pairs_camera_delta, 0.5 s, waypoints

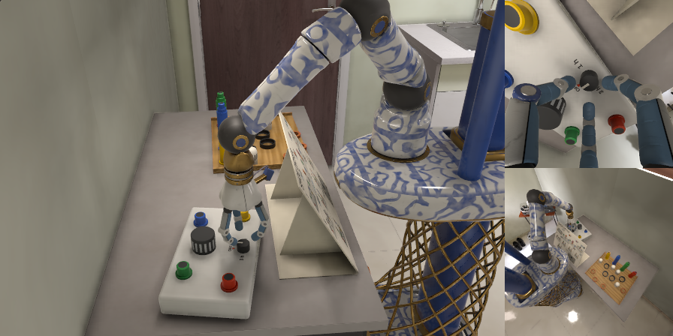R -22 147 1022, 3 85 53, 29 50 -82, 39, tips 0 -28 147, 24 14 147, -24 14 147. Base. Camera 1552, -3 -86 -51

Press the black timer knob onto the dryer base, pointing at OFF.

position x=+2 y=+23 z=+14 rotation rx=-1.3 ry=+0.0 rz=+0.0 grip=+1 thumb thumb_x=+0 thumb_y=+0 thumb_z=+0 index index_x=+0 index_y=+0 index_z=+0 middle middle_x=+0 middle_y=+0 middle_z=+0 | base forward=+0 left=-1 turn_left=+0.0
